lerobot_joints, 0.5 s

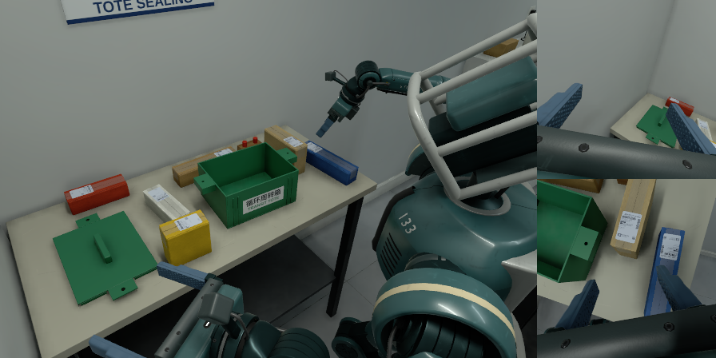R joints 48 102 -33 121 -87 74 27, 393 -431 205, 47 -1 -88, -3 -100 0, 76. L joints 11 52 39 141 -127 75 20, 416 386 358, 100 0 -7, 0 -100 -4, 110. Torso joints 309. Base. Camera 169 577 763, 30 -74 -60, -92 -39 3
{"right_j1.pos": 48.3, "right_j2.pos": 102.4, "right_j3.pos": -32.6, "right_j4.pos": 121.4, "right_j5.pos": -86.7, "right_j6.pos": 74.2, "right_j7.pos": 26.9, "right_grip.pos": 69, "left_j1.pos": 11.0, "left_j2.pos": 51.6, "left_j3.pos": 39.3, "left_j4.pos": 141.5, "left_j5.pos": -127.4, "left_j6.pos": 75.0, "left_j7.pos": 20.0, "left_grip.pos": 100, "t1.pos": 309.4, "forward.pos": 0.0, "left.pos": 0.0, "turn_left.pos": 0.0}

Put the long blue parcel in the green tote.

{"right_j1.pos": 47.9, "right_j2.pos": 117.2, "right_j3.pos": -49.8, "right_j4.pos": 127.9, "right_j5.pos": -94.3, "right_j6.pos": 60.2, "right_j7.pos": 46.6, "right_grip.pos": 69, "left_j1.pos": 11.0, "left_j2.pos": 51.6, "left_j3.pos": 39.2, "left_j4.pos": 141.4, "left_j5.pos": -127.4, "left_j6.pos": 75.0, "left_j7.pos": 20.0, "left_grip.pos": 100, "t1.pos": 309.6, "forward.pos": 0.2, "left.pos": 0.0, "turn_left.pos": 0.0}
